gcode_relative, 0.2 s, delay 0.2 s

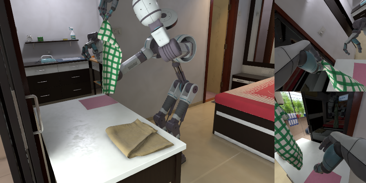R 771 -74 1213, -7 63 -77, 95 29 15, 66, tips 21 15 153, 30 101 155, 6 101 154. L 768 199 1486, 33 -12 -93, -62 71 -32, 0, tips 20 -49 154, 30 -65 156, 8 -62 155. Base. Camera 1290 1363 1394, -51 -81 -30, -84 54 -3

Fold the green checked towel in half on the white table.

T1 G91 G1 X2.1 Y0.0 Z-9.7 A2.2 B1.3 C1.2 S68.9
T1 M100 (thumb) 0.0 -1.5 0.0
T2 G91 G1 X-0.5 Y-0.7 Z1.2 A3.9 B-2.1 C-4.7 S0.0
